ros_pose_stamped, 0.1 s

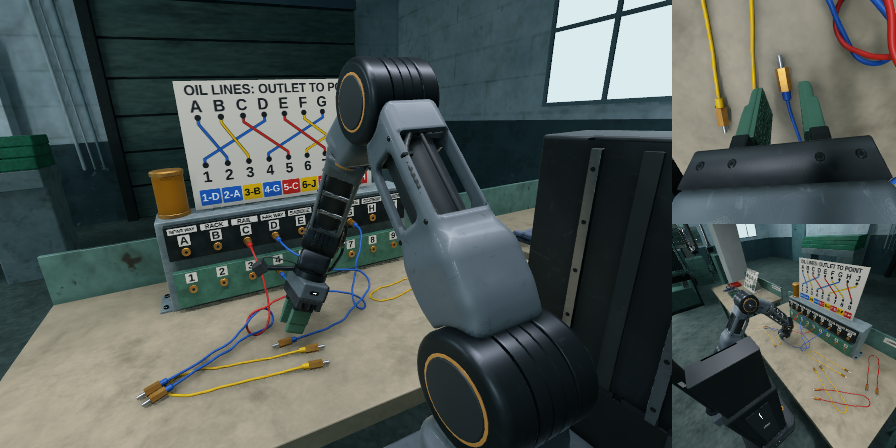R 141 -425 49, 43 1 -90, -2 -100 -2, 31. Base. Camera 294 177 452, -38 -87 -30, -91 42 -5
pose: {position: {x: 0.1407, y: -0.4252, z: 0.0490}, orientation: {x: -0.975, y: 0.012, z: -0.221, w: 0.007}}
gripper: {position: 0.0307}
base: {forward: 0.0000, left: 0.0000, turn_left: 0.000}

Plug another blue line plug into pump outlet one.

pose: {position: {x: 0.1412, y: -0.4250, z: 0.0488}, orientation: {x: -0.975, y: 0.012, z: -0.221, w: 0.007}}
